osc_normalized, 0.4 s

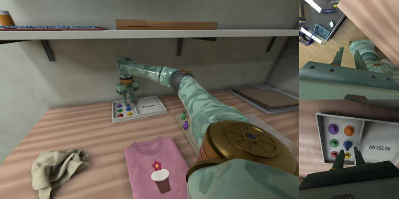R 572 -516 58, 0 1 -100, -43 -91 0, 30. L 403 199 134, 0 0 -100, -34 -94 0, 34. Base. Head -60 31. Camera 181 -78 425, 43 -74 -52, -87 -50 0

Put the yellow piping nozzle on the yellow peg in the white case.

[-0.442, -0.165, 0.133, -0.002, -0.004, -0.015, 0.46, 0.000, 0.000, 0.000, 0.000, 0.000, 0.000, 0.38, 0.000, 0.000, 0.000, 0.000, 0.000]
